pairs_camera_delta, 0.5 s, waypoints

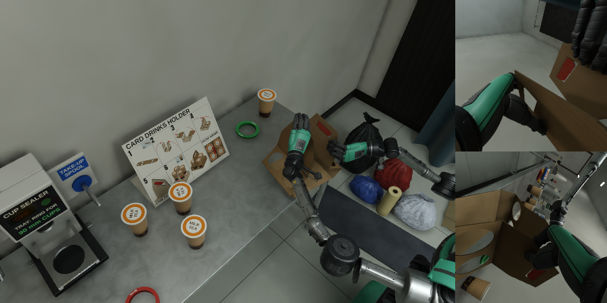R 415 -17 1387, -67 -37 64, -71 55 -44, 0, tips 17 40 123, 22 52 126, 6 49 125, -12 46 122, -27 49 109. L 280 -83 1357, -3 -44 90, -39 83 39, 96, tips 15 13 123, 21 -106 124, 4 -106 125, -13 -107 122, -28 -104 102. Base. Camera 1233, 1 -65 -76

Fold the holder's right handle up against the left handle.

R: position x=-17 y=+6 z=-2 rotation rx=+7.6 ry=+1.3 rz=-6.9 thumb thumb_x=+1 thumb_y=+33 thumb_z=-18 index index_x=-3 index_y=-25 index_z=-13 middle middle_x=-1 middle_y=-11 middle_z=-6 ring ring_x=+1 ring_y=-4 ring_z=-2 little little_x=+0 little_y=+0 little_z=+0 | L: position x=+21 y=-24 z=+25 rotation rx=-6.8 ry=-6.3 rz=+3.1 thumb thumb_x=+1 thumb_y=+0 thumb_z=+0 index index_x=+0 index_y=+0 index_z=+0 middle middle_x=+0 middle_y=+0 middle_z=+0 ring ring_x=+0 ring_y=+0 ring_z=+0 little little_x=+0 little_y=+1 little_z=+0 | base forward=+0 left=+0 turn_left=+0.0
